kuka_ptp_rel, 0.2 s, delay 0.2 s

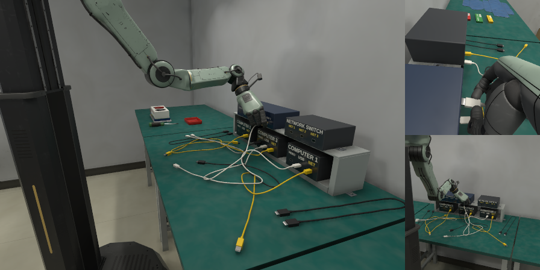R joints -21 29 65 -38 -87 124, 722 103 947, 44 8 -89, -6 -99 -12, 0, tips 15 44 126, 24 71 130, 8 55 76, -13 52 67. Torso joints 794. Base. Camera 392 -838 1211, 6 95 -30, 100 -7 -2

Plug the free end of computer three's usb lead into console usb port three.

PTP_REL {A1 -0.06, A2 0.57, A3 -1.27, A4 -0.21, A5 0.47, A6 0.50}
